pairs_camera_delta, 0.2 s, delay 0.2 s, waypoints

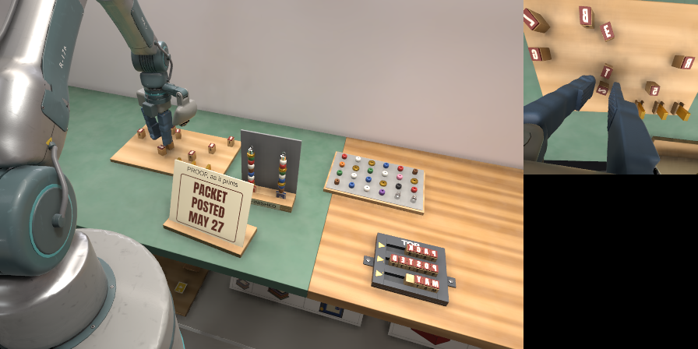R -278 -102 1074, -2 76 65, 85 35 -39, 26. Base. Camera 686, 2 -76 -65

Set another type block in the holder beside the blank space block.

position x=+0 y=+5 z=+2 rotation rx=+0.2 ry=-0.1 rz=+0.3 | base forward=+0 left=-1 turn_left=+0.0
